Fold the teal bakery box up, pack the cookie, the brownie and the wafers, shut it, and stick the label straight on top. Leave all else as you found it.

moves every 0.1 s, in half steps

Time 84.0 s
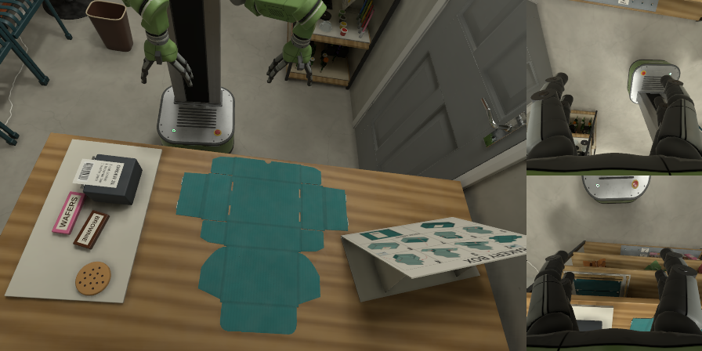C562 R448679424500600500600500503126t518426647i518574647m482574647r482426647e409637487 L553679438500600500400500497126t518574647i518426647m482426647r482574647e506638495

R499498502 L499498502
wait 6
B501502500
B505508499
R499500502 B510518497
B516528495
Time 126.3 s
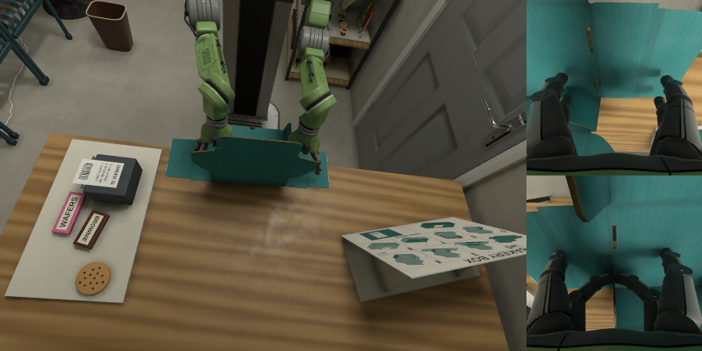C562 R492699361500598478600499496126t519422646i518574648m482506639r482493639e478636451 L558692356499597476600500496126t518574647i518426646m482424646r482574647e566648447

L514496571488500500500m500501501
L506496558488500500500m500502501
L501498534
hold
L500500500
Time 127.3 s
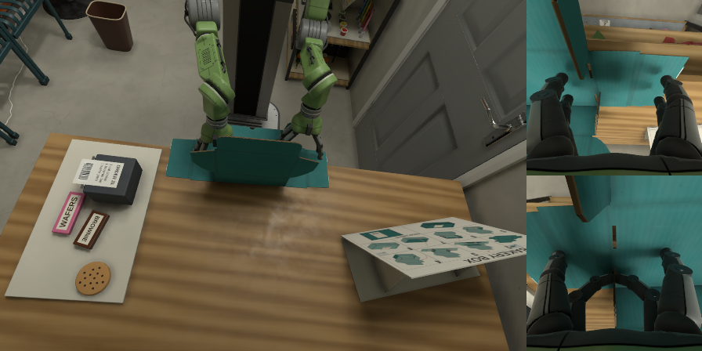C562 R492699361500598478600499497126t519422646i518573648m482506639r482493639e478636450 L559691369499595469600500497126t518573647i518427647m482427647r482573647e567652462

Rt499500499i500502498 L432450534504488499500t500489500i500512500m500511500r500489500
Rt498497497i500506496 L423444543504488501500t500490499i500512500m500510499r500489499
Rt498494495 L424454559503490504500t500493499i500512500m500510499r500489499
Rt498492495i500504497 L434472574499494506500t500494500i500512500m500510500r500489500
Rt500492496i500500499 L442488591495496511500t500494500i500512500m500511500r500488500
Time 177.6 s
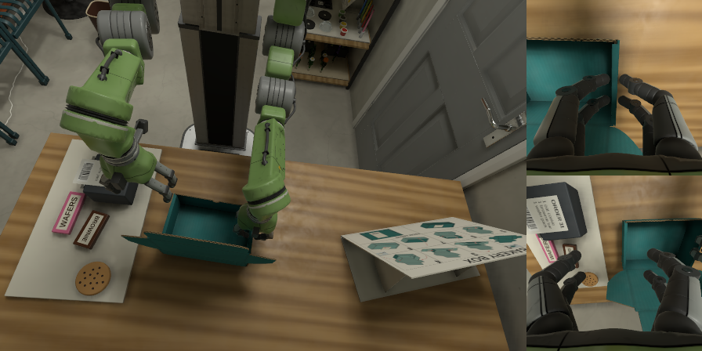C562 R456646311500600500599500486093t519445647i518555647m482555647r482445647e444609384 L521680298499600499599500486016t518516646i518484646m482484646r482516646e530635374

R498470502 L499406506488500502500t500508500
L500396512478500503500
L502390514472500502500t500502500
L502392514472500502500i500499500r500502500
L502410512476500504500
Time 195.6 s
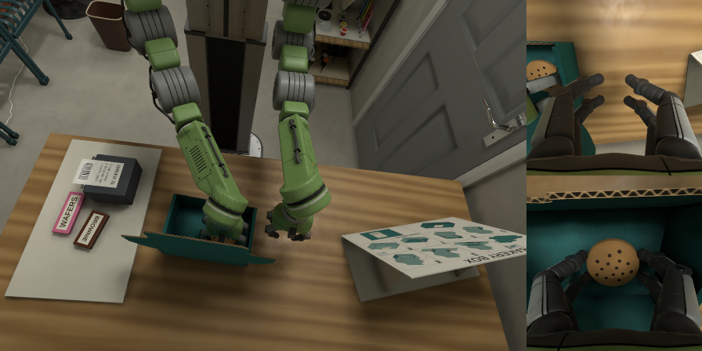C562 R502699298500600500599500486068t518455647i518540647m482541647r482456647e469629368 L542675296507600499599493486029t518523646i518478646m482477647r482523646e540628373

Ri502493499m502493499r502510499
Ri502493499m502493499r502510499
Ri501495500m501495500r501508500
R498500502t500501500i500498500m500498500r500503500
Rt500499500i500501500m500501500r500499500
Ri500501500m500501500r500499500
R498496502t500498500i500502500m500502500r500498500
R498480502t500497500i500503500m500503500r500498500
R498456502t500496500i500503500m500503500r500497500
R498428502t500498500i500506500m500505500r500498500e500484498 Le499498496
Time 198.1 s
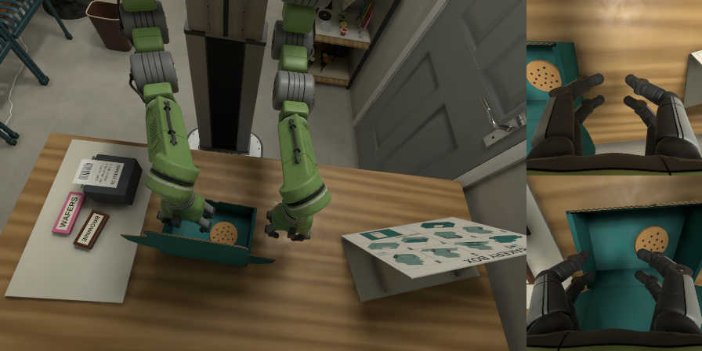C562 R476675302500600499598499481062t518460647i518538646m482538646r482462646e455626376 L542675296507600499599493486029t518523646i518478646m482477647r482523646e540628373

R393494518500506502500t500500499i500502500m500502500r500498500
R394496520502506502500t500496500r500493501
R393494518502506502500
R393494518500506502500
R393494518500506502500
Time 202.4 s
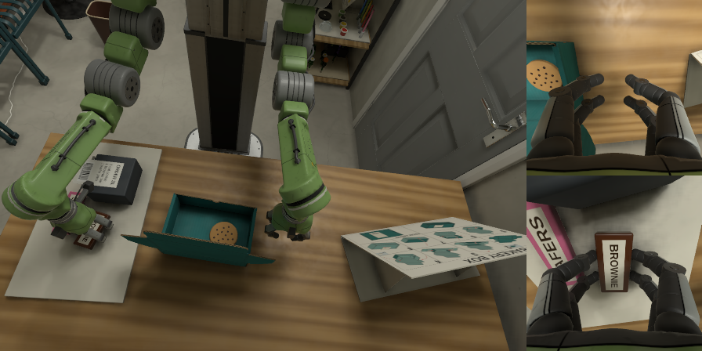C562 R412697299500600500596500473044t518470646i518530646m482530646r482470646e430636374 L542675296507600499599493486029t518523646i518478646m482477647r482523646e540628373

R500454502
R500442502
R500436502
R500442502
R500462502
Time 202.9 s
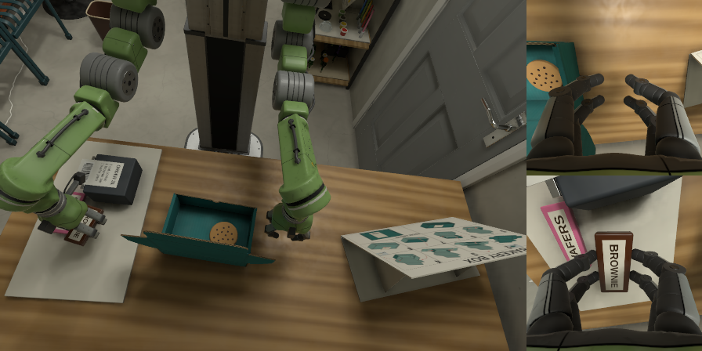C562 R412684299500600500596500473044t518470646i518530646m482530646r482470646e430630374 L542675296507600499599493486029t518523646i518478646m482477647r482523646e540628373

hold
hold
hold
R503472504
R509448509
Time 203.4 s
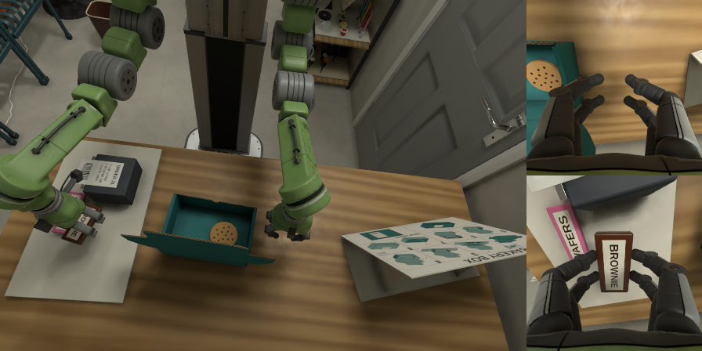C562 R412681299500600500596500473044t518470646i518530646m482530646r482470646e430629374 L542675296507600499599493486029t518523646i518478646m482477647r482523646e540628373

R529448522
R554466537500498500500
R579482543502494500500
R597492542502494500500
R609500525502494500500
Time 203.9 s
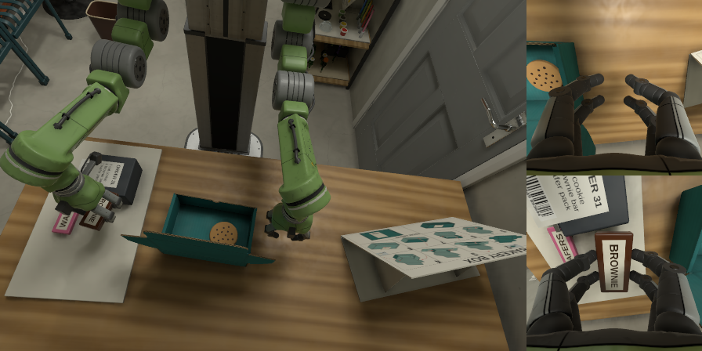C562 R427673307500600500597500476044t518470646i518530646m482530646r482470646e437627382 L542675296507600499599493486029t518523646i518478646m482477647r482523646e540628373

R614502504500494500500
R616502489
R613502485502496498500
R613502485502496498500
R613500485500494498500
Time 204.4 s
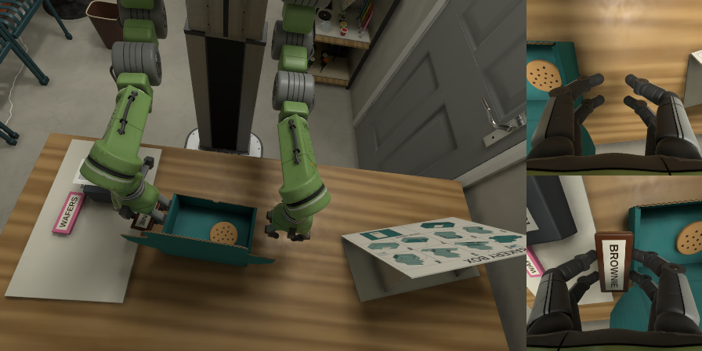C562 R456673305499600501598501479044t518470646i518530646m482530646r482470646e447625380 L542675296507600499599493486029t518523646i518478646m482477647r482523646e540628373

R611500486e545498473 Le500498498
R611500486498496498500
R611500486500496498500
R611500484500494498500
R609500484
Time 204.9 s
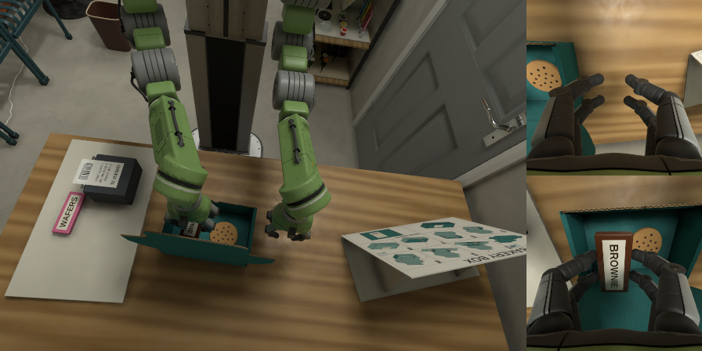C562 R485674300500600501599501484044t518470646i518530646m482530646r482470646e460622372 L542675296507600499599493486029t518523646i518478646m482477647r482523646e540628373

R603502487498496498500
R581516490498496498500
R554534494
R522560499
R504576499
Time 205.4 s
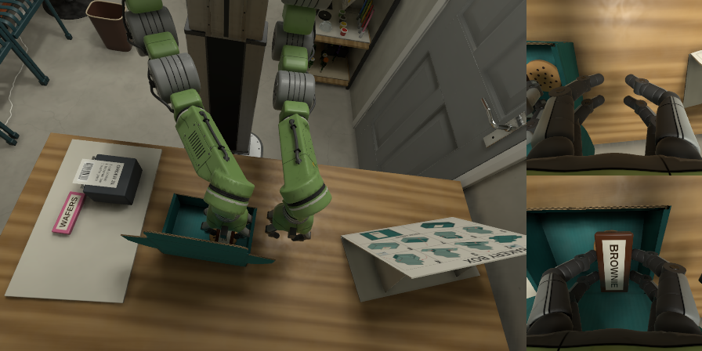C562 R504681298500600501599500486044t518470646i518530646m482530646r482470646e469621367 L543675296507600499599493486029t518523646i518478646m482477647r482523646e540628373

R494572503
R494552501
R496540503
R496532503
R498518502
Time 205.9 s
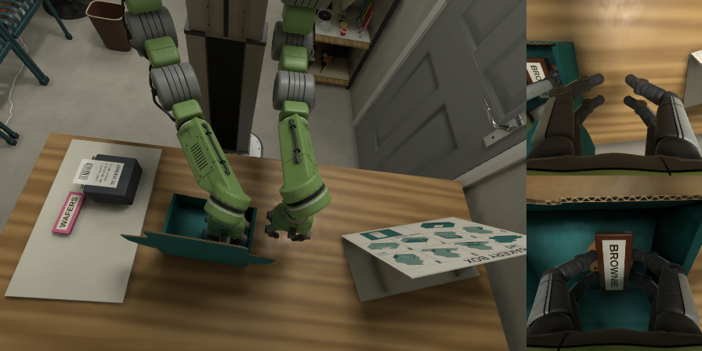C562 R503694298500600500599500486044t518470646i518530646m482530646r482470646e469626367 L542675296507600499599493486029t518523646i518478646m482477647r482523646e540628373

hold
hold
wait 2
R496498503
R495498505
hold
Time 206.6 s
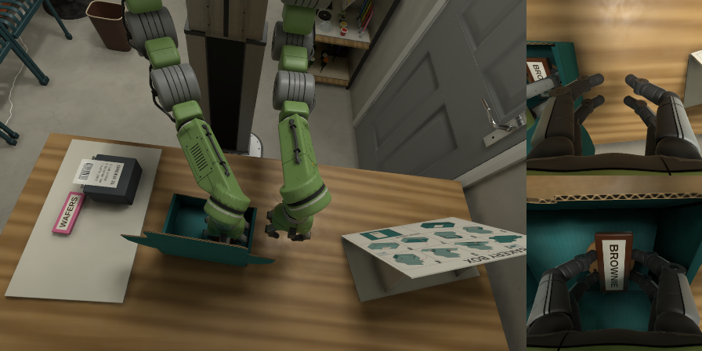C562 R503696298500600500599500486044t518470646i518530646m482530646r482470646e469627367 L542675296507600499599493486029t518523646i518478646m482477647r482523646e540628373

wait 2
Rt500502500i500496500m500497500r500504500
R498500502t500501500i500499500m500499500r500501500
Rt500499500i500501500m500501500r500499500
R498494502t500498500i500502500m500502500r500498500
R498478502t500497500i500502500m500502500r500498500
R498458502t500497500i500503500m500503500r500497500
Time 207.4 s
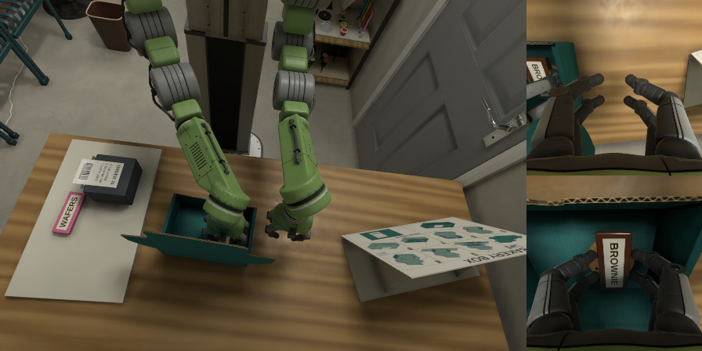C562 R503694298500600500599500486048t518468646i518532646m482532646r482468646e469627368 L542675296507600499599493486029t518523646i518478646m482477647r482523646e540628373

R498436502t500497500i500503500m500504500r500497500
R498422502i500503500
R498424502t500498500r500498500
R498440502
R498464502
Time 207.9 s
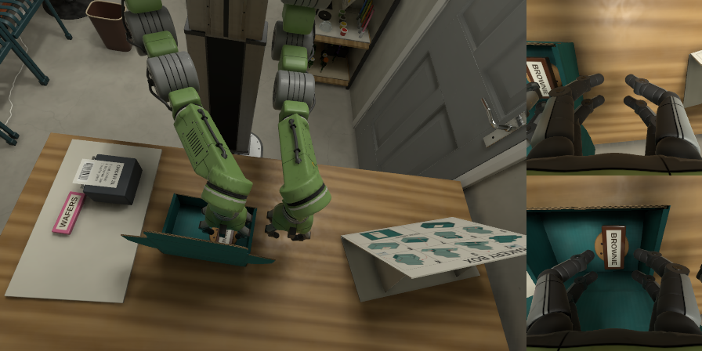C562 R503677298500600500599500486055t518464646i518535646m482535646r482465646e469619368 L542675296507600499599493486029t518523646i518478646m482477647r482523646e540628373

hold
hold
hold
R469498507t500497500i500503500m500503500r500497500
R437498509m500504500e468522515 Le499498496
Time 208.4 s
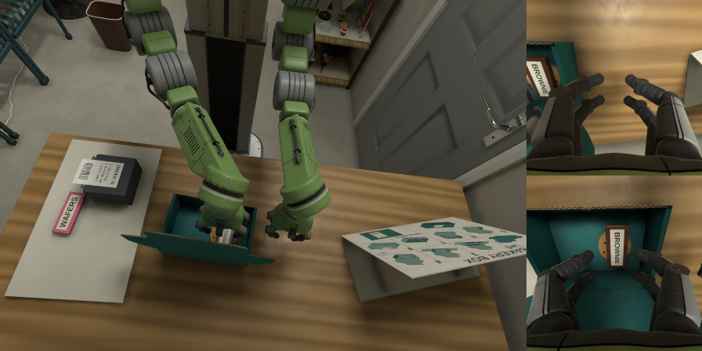C562 R499676298500600500599500486058t518463646i518537646m482536646r482463646e468619368 L543675296507600499599493486029t518523646i518478646m482477647r482523646e540628373

R407498514500498500500i500503500r500497500
R393496514
R385496515
R385498515
R387498517500498502500
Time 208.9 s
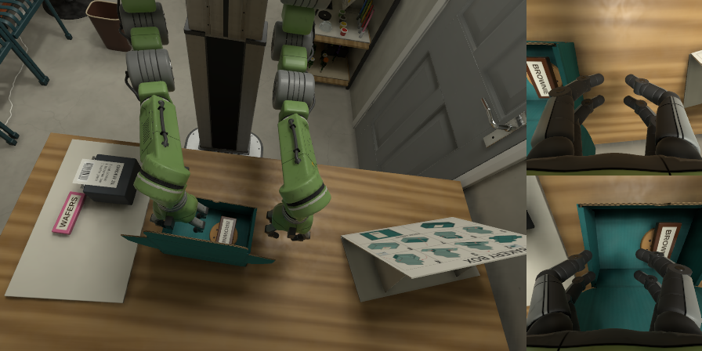C562 R472676301501600500599499487061t518461646i518539646m482539646r482461646e455625375 L542675296507600499599493486029t518523646i518478646m482477647r482523646e540627373

R387498515
R389498514
R389498514
R387496517
R387496517500498502500
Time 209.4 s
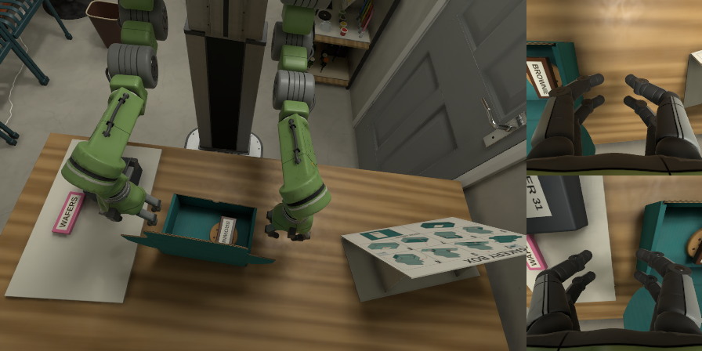C562 R443675305500600500599500488061t518461646i518539646m482539646r482461646e443627381 L542675296507600499599493486029t518523646i518478646m482477647r482523646e540627373

R387496515
R387498515
R387498515
R389496514500498500500
R389496514
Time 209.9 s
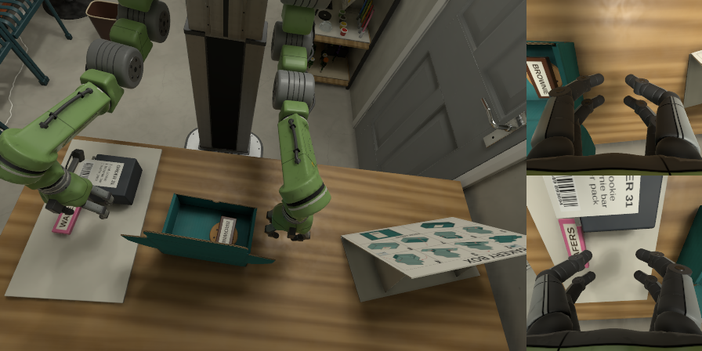C562 R417675307501600500599499489061t518461646i518539646m482539646r482461646e433628382 L542675296507600499599493486029t518523646i518478646m482477647r482523646e540627373

R391498514500498502500
R401508514
R419520512
R451536507
R477544505
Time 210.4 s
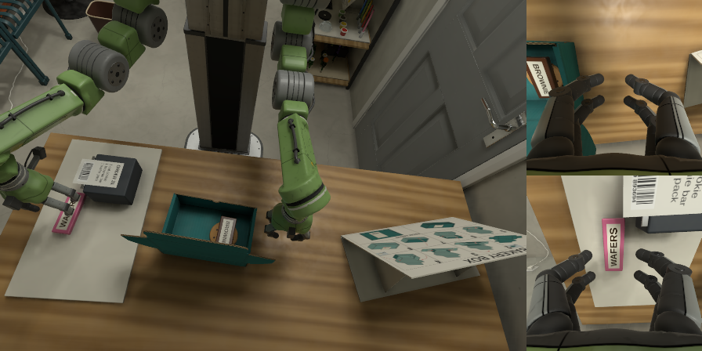C562 R394679310501600500600499490061t518461646i518539646m482539646r482461646e424629380 L542675296507600499599493486029t518523646i518478646m482477647r482523646e540627373

R494532503
hold
hold
hold
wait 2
R502498502
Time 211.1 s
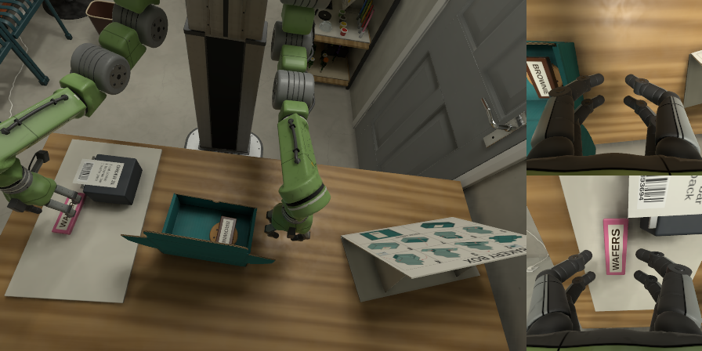C562 R393683310500600500600500490061t518461646i518539646m482539646r482461646e424631380 L542675296507600499599493486029t518523646i518478646m482477647r482523646e540627373

R504498501
hold
hold
hold
R503524504
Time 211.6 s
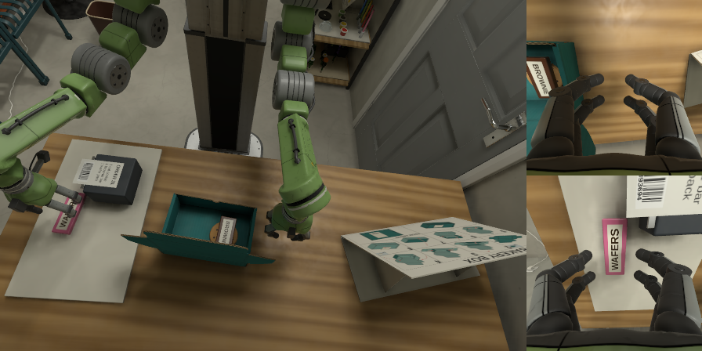C562 R393683310500600500600500490061t518461646i518539646m482539646r482461646e424631380 L542675296507600499599493486029t518523646i518478646m482477647r482523646e540627373

R505548505500502500500
R505556507
R503546504500502500500
R503538504
R502532502
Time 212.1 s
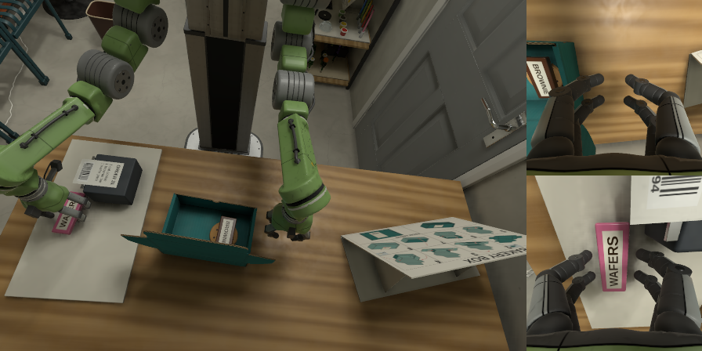C562 R394696311500600501599500489061t518461646i518539646m482539646r482461646e425637381 L542675296507600499599493486029t518523646i518478646m482477647r482523646e540627373

R500518502
R500506502
hold
hold
Rt500505500i500494500m500494500r500506500
Rt500511500i500489500m500489500r500511500
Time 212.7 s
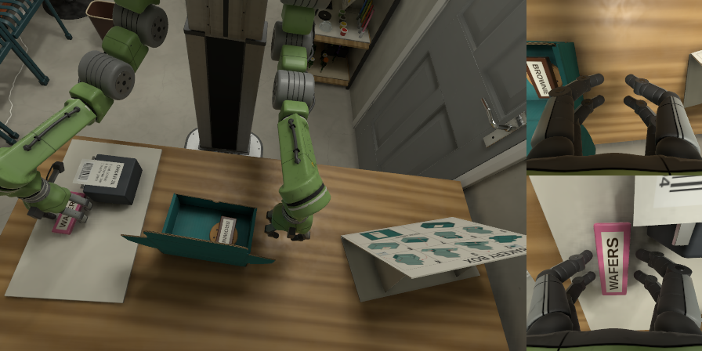C562 R394697311500600500599500489060t518462646i518538646m482539646r482462646e425638382 L542675296507600499599493486029t518523646i518478646m482477647r482523646e540627373

Rt500512500i500488500m500488500r500512500
Rt500510500i500488500m500488500r500512500
Rt500503499i500495499m500495499r500505499
Rt500504499i500491498m500493498r500506498
R500494502
R500482502i500493499m500494499r500506499
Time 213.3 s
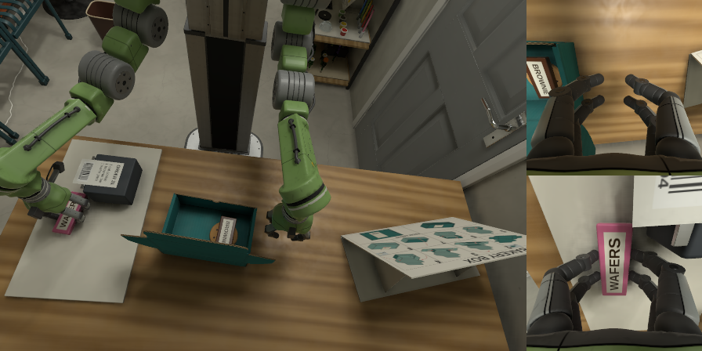C562 R394697311500600501599500489041t518472646i518529646m482528646r482471646e425638382 L542675296507600499599493486029t518523646i518478646m482477647r482523646e540627373

R499462496m500495499
R500446486
R499438478
R498438474
R497452480
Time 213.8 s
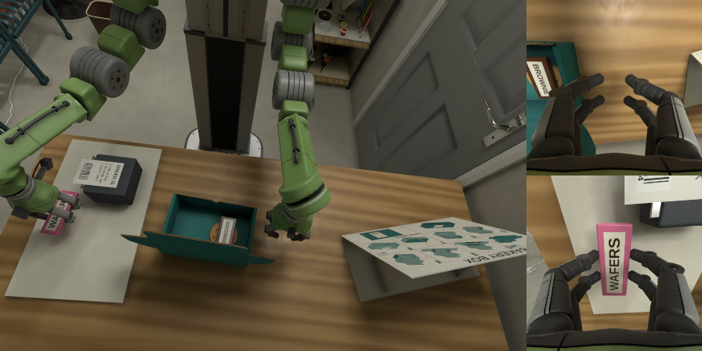C562 R394685307500600500599500489040t518473646i518529646m482528646r482472646e423631377 L542675296507600499599493486029t518523646i518478646m482477647r482523646e540627373

R499474490
hold
L501498504
hold
hold
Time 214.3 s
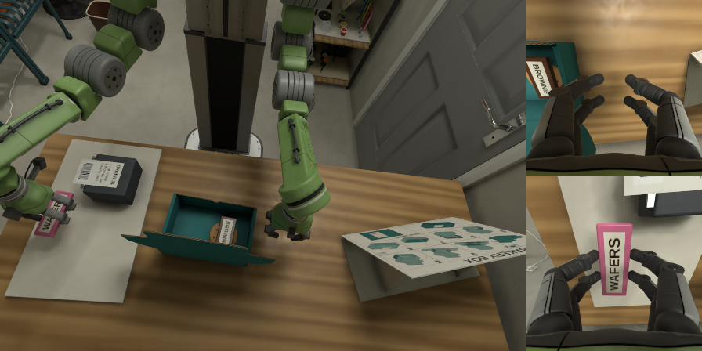C562 R393682305500600500599500489040t518473646i518529646m482528646r482472646e423629376 L542675296507600499599493486029t518523646i518478646m482477647r482523646e540627373

R505474503
R511450504
R535446507
R560464511500502500500
R587482514
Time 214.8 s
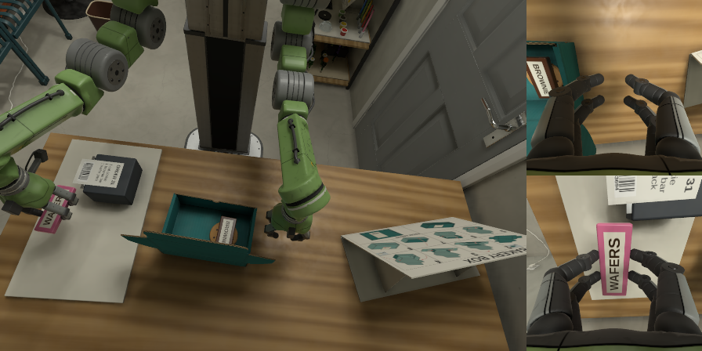C562 R400674306500600500599500488040t518473646i518529646m482528646r482472646e426625378 L542675296507600499599493486029t518523646i518478646m482477647r482523646e540627373

R603492515
R611498516
R613500514
R612502506500502498500
R613502498
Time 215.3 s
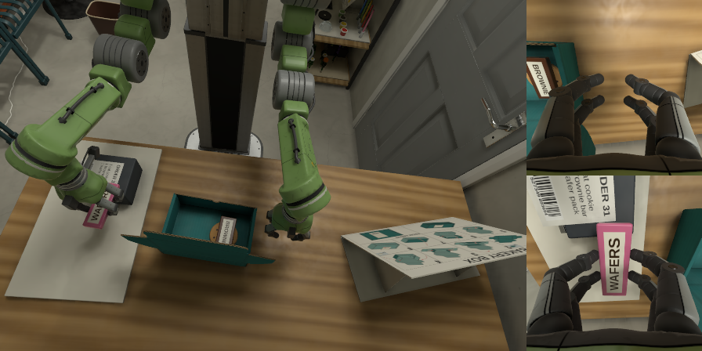C562 R427673309499600500599501488040t518473646i518529646m482528646r482472646e437625384 L542675296507600499599493486029t518523646i518478646m482477647r482523646e540627373

R612502492
R611500488
R611500484
R609502484
R609502486
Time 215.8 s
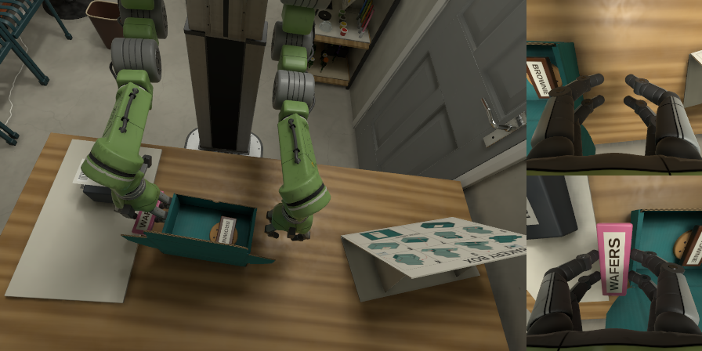C562 R456674305499600500599501487040t518473646i518529646m482528646r482472646e447623381 L542675296507600499599493486029t518523646i518478646m482477647r482523646e540627373

R607502486500502498500
R601504487
R587510487
R558532494
R528556498
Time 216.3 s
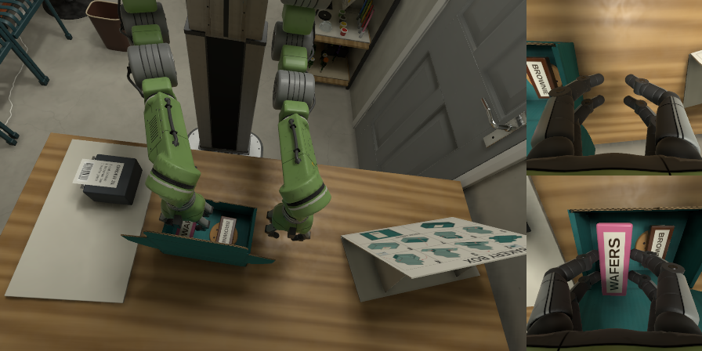C562 R480677302500600500599500486040t518473646i518529646m482528646r482472646e457621375 L542675296507600499599493486029t518523646i518478646m482477647r482523646e540627373

R508576501
R500580502
R498568502
R498550502
R498536502
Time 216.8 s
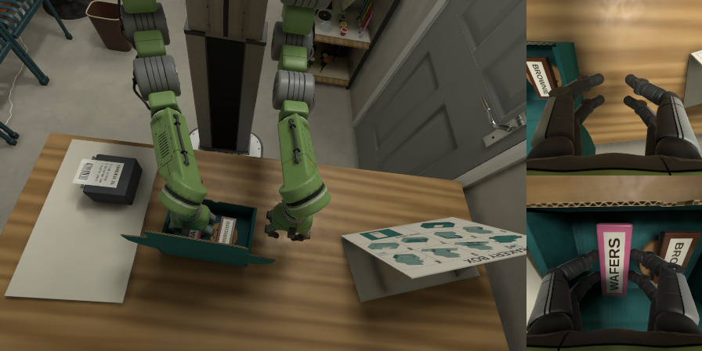C562 R481694301500600500599500486040t518473646i518529646m482528646r482472646e457629375 L542675296507600499599493486029t518523646i518478646m482477647r482523646e540627373

R498528502
R498516502
R498504502
hold
hold
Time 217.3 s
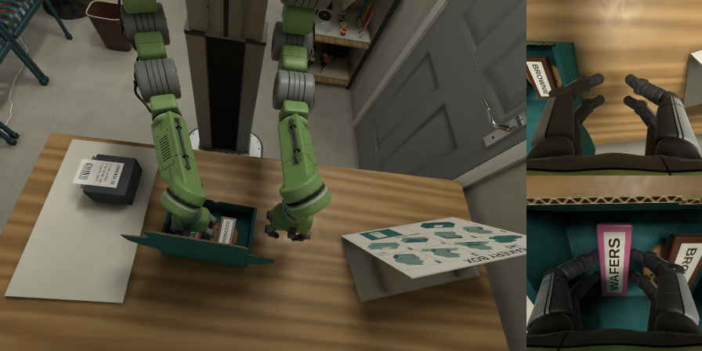C562 R481699301500600500599500486040t518473646i518529646m482528646r482472646e457631375 L542675296507600499599493486029t518523646i518478646m482477647r482523646e540627373

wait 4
R496498503
hold
hold
hold
R500500502t500502500i500497500m500498500r500503500
Rt500499500i500499500m500499500r500501500
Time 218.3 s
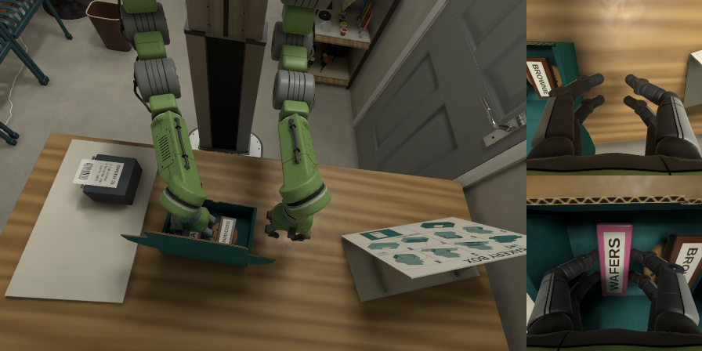C562 R480699301500600500599500486040t518472646i518529647m482528646r482471646e457631376 L542675296507600499599493486029t518523646i518478646m482477647r482523646e540627373

Ri500501500m500501500r500499500
R499494504t500498500i500502500m500502500r500498500
R499476504t500498500i500503500m500503500r500498500
R498454502t500497500i500503500m500503500r500497500
R498426502t500495500i500504500m500504500r500496500
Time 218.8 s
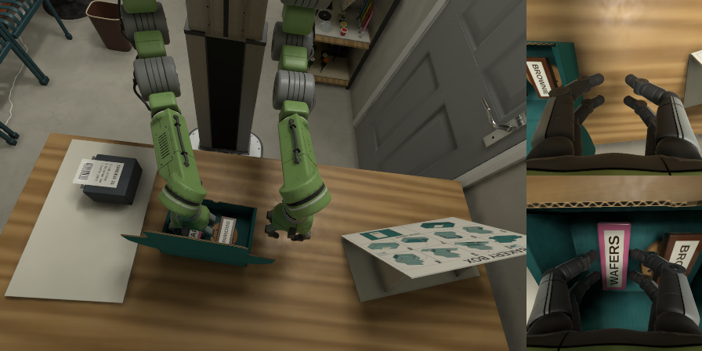C562 R480695302500600500599500486046t518469646i518532647m482531646r482469647e457630376 L542675296507600499599493486029t518523646i518478646m482477647r482523646e540627373

R498410502
R500410502m500503500
R500428502
R500458502r500499500
R498484500
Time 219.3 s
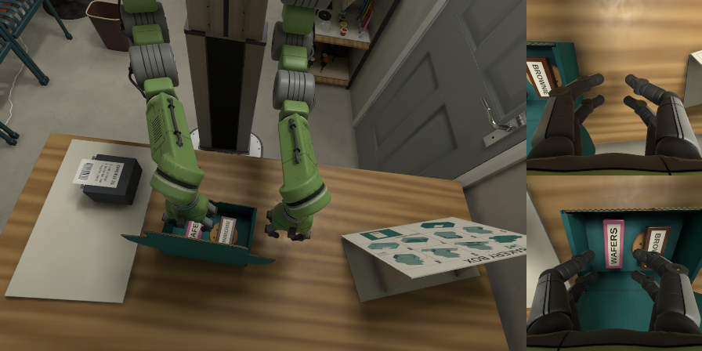C562 R480677302500600499599500486053t518466646i518534647m482534646r482466647e457621376 L542675296507600499599493486029t518523646i518478646m482477647r482523646e540627373

hold
hold
B500501500
B497509501
B491522501
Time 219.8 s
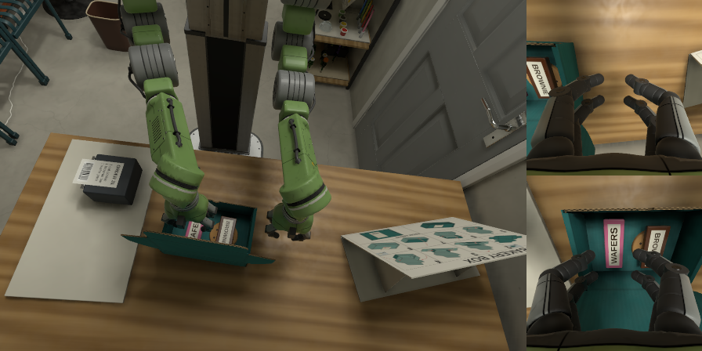C562 R481676302500600500599500486053t518466646i518534647m482535646r482465646e458621376 L543675296507600499599493486029t518523646i518478646m482477647r482523646e541627373

B486533501
B484536501
B488528502
B494513501
hold
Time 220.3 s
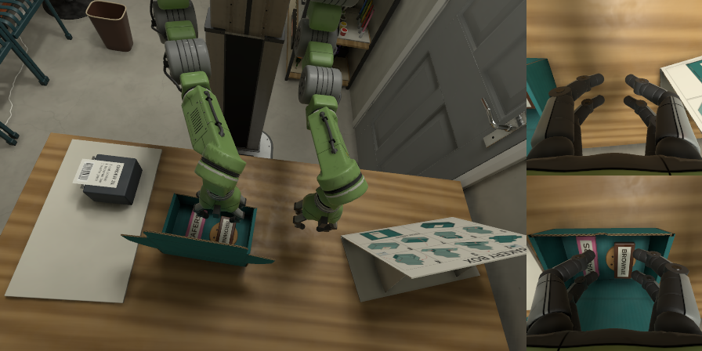C562 R499675308499600499599501487053t518466646i518535647m482535646r482465646e473621381 L561675303506600499599494487029t518523646i518478646m482477647r482523646e556627379

hold
hold
hold
hold
R513494508
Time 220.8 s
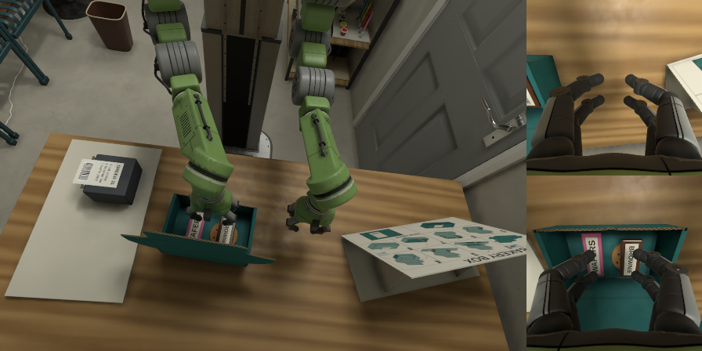C562 R495676306501600500599499487053t518466646i518535647m482535646r482465646e472621380 L557675301507600499599493486029t518523646i518478646m482477647r482523646e555627378

hold
hold
hold
R492498501500498500500i500499500 L494496499500502500500
R484494504500488498500t500506500i500494500m500494500r500506500 L499488496500512502500m500501500
